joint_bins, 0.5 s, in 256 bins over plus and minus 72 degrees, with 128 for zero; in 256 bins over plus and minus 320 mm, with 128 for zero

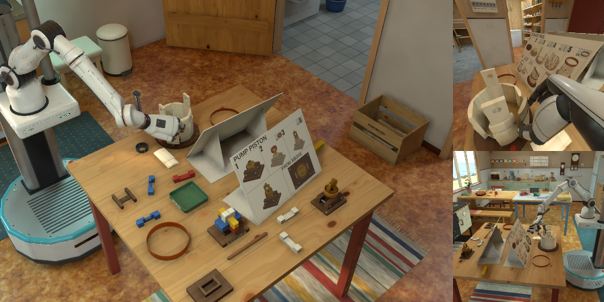R joints -22 41 93 59 51 -79, 592 430 107, -41 41 -82, 70 71 0, 32, tips 21 30 177, 22 103 178, 9 64 89, -14 61 79, -31 59 72. Torso joints 535. Base. Camera 2006 -394 1464, -57 46 -68, 63 78 0

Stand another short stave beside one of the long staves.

128 130 128 129 128 126 32 128 128 128 128 128 128 128 128 128 128 128 128 128 128 128 128 128 128 128
